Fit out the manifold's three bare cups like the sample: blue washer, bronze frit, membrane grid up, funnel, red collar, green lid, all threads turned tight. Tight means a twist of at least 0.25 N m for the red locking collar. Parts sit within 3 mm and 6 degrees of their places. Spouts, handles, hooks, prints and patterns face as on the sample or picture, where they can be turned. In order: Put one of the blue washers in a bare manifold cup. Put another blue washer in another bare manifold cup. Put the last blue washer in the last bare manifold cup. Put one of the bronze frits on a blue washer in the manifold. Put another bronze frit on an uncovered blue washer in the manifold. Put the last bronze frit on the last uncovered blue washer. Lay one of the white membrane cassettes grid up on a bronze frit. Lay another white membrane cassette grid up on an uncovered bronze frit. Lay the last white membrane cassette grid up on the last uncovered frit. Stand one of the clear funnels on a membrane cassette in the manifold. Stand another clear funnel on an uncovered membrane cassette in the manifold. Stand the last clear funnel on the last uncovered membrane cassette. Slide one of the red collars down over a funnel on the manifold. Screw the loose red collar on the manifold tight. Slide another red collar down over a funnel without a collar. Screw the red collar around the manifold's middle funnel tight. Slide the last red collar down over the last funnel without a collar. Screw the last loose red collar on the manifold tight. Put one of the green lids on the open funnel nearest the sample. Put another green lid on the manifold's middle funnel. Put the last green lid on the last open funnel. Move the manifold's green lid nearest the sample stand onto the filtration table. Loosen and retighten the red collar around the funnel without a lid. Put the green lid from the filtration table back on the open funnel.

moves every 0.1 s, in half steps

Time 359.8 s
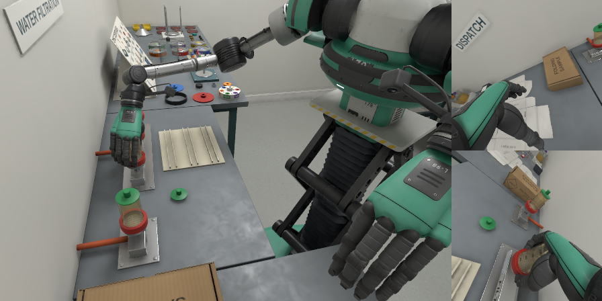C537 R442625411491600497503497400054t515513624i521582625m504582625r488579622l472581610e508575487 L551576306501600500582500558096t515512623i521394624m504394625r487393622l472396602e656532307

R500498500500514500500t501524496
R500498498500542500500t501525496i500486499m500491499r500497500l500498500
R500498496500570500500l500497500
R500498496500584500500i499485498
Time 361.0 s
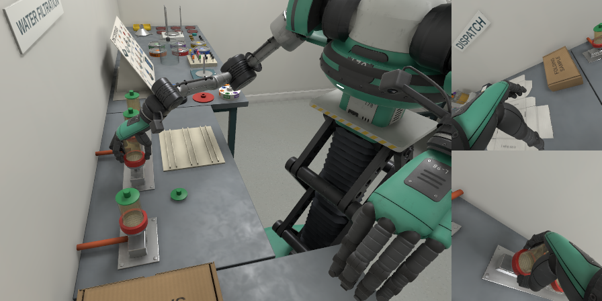C537 R442625409497600507400498497052t510514624i523580625m505583626r488577622l472578610e516587479 L551576306501600500582500558096t515512623i521394624m504394625r487393622l472396602e656532307

R496498504502570500500
R496498504502564500500t511525495i498488498
R498500504502556500500t513526495i497487498r500500501
R498498502500536500500
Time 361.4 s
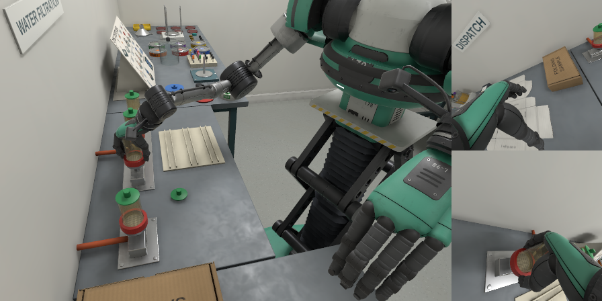C537 R442625411501600509407498537051t509514624i523581625m504580625r488574622l472578610e515588466 L551575306501600500582500558096t515512623i521394624m504394625r487393622l472396602e656532307

R498498498t516526495r500501500
Ri497486498m500494498r500501500
R498498496
Rt512520497i498489499m500496499
Rt504507500i499496500m500498500r500499500
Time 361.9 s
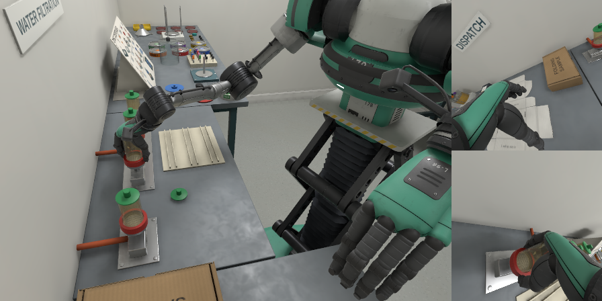C537 R442625410501600509408498539052t509514624i523581625m504580625r488575622l472578610e515588465 L551575306501600500582500558096t515512623i521394624m504394625r487393622l472396602e656532307

Rt500499500i500501500m500500501r500500499l500501500
Rt500499500i500501500m500501500r500501500l500502500
Rt501499500i500502500m500502500r500503500l500503500
Rt501499500i500503500m500503500r500503500l500503500
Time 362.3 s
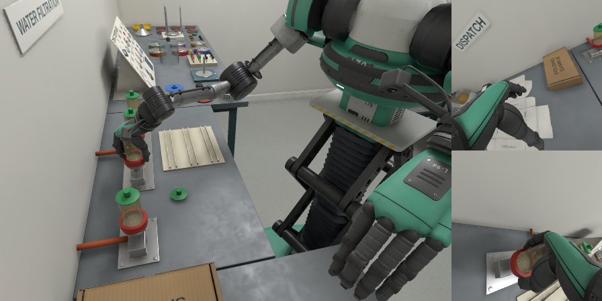C537 R442625410501600508408498540056t508511624i523582625m504582626r488576622l472580610e515588464 L551576306501600500582500558096t515512623i521394624m504394625r487393622l472396602e656532307

Rt502494500i500506500m500505500r500507500l500507500
Rt505491500i499506500m500506500r500512500l500509499
Rt506494500i499503500m500504500
Rt504498500i499501500
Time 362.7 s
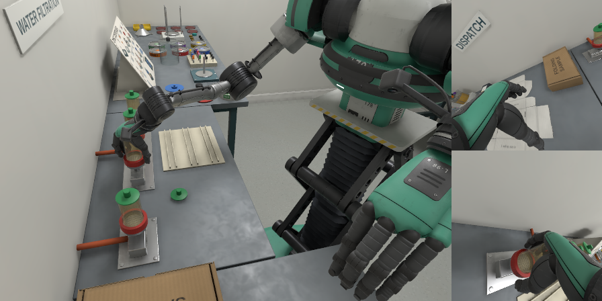C537 R442625410501600508408498539070t512504624i522589625m504588626r488587622l472589609e515588464 L551576306501600500582500558096t515512623i521394624m504394625r487393622l472396602e656532307

Rt502501501i499500500l501501500
hold
Rt501501500l500501500
hold
hold
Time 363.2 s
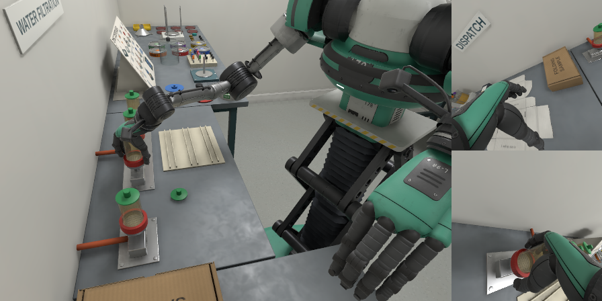C537 R442625410501600508408498539068t515505624i521589625m504588626r488589622l472591609e515588464 L551576306501600500582500558096t515512623i521394624m504394625r487393622l472396602e656532307

R500480500
R500456502496500500500
R500424502492500501500e485484509
R502406502490500501500e481480509
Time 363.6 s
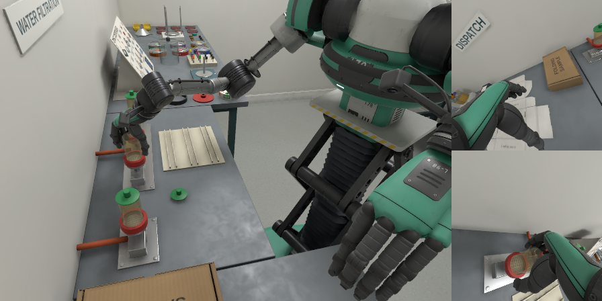C537 R442615410501600505408499539068t515505624i521589625m504588626r488589622l472591609e514587465 L551575306501600500582500558096t515512623i521394624m504394625r487393622l472396602e656532307

R500404502490500503500
R502422502492500501500
R500452500496500500500
hold
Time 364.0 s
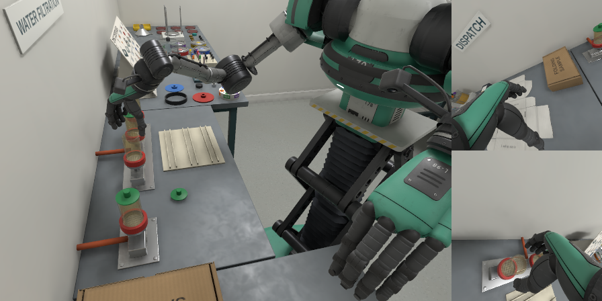C537 R442601410500600500408500540069t515505624i521589625m504588626r488589622l472591609e511583465 L551576306501600500582500558096t515512623i521394624m504394625r487393622l472396602e656532307

R500498500
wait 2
Rt500498500i499502500m500495498r500499500
Rt500493501i497508501m501477490r500484496l501492502
Rt500487500i495510500m501463472r501463481l504469499
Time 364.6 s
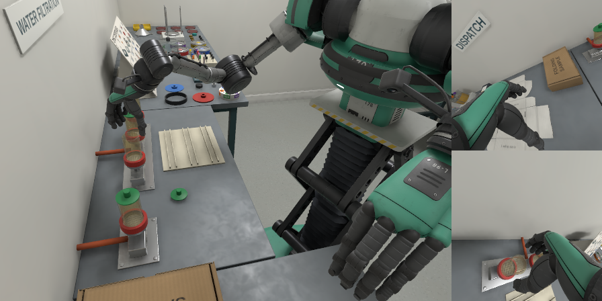C537 R442601410500600500408500539069t515502625i520592626m504579622r488584621l472589609e511583465 L551576306501600500582500558096t515512623i521394624m504394625r487393622l472396602e656532307

Rt500486499i495513498m502464460r502456458l508449477
Rt501490498m503480462r502472454l505460456
Rm502493478r501489470l502482458
Rm500499492l499499474
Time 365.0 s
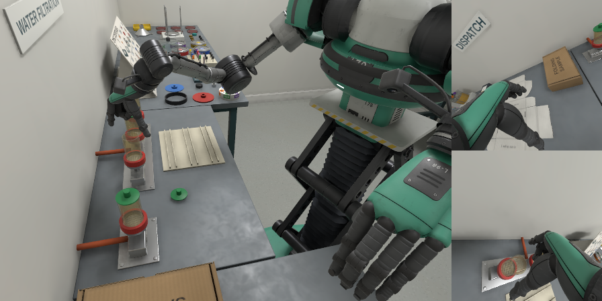C537 R442601410500600500408500539071t515488623i515605624m506544577r490541572l479537570e511583465 L551576306501600500582500558096t515512623i521394624m504394625r487393622l472396602e656532307

Rm500500497r500500497l500501490
R500498498500498500500t500502501i500498501r500500495l501501496
R505490488500488500500t500508501i500492501
R512484473500472500500t500512501i500489501
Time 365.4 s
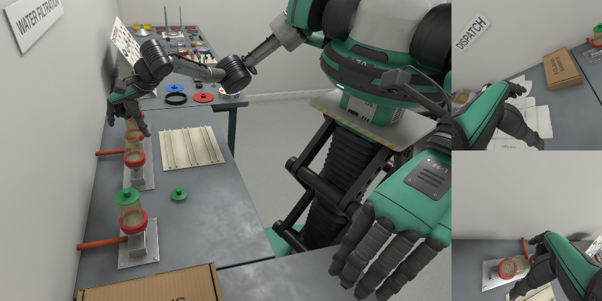C537 R442600409500600500407500537068t515490624i515602625m506544574r490540567l479539560e510583465 L551576306501600500582500558096t515512623i521394624m504394625r487393622l472396602e656532307

R527502452500454500500t500513501i500488501
R546530437500438500500i500487500
R570550437500428500500i500487500
R585556450498424500500t500503498i500489500e532524558
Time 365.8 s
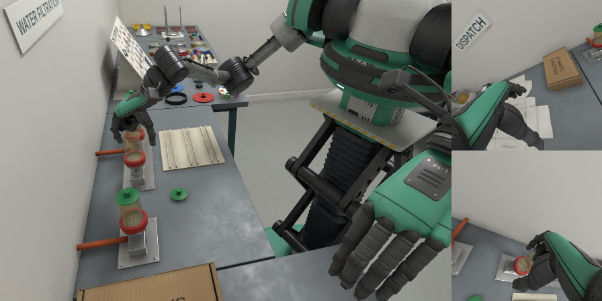C537 R451605398500600501400500498046t515503625i515585625m506544574r490540566l479539560e513586469 L551576306501600500582500558096t515512623i521394624m504394625r487393622l472396602e656532307

R594562468498422500500t500508499i500488500
R595568482500422498500t500511500i500488500
R585574488500426498500t500512500i500489500
R566576494498432498500t500511500i500495500
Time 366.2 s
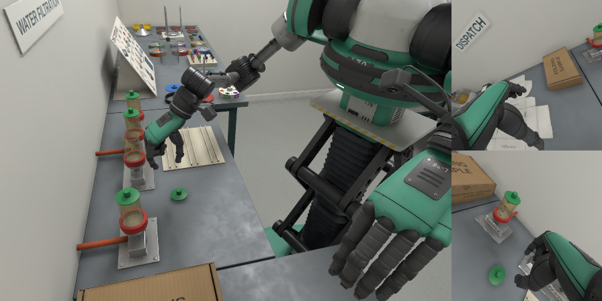C537 R469618393500600501415500447028t516514625i515570626m506544574r490540566l479539560e520589483 L551575306501600500582500558096t515512623i521394624m504394625r487393622l472396602e656532307

R540568497498448498500t500510500i500497500
R520552501500464500500t500502500
R506530502500480500500t500505499i501491498m500500499r500500499l500500499
Rt500501500i500499500m499500500r501500500
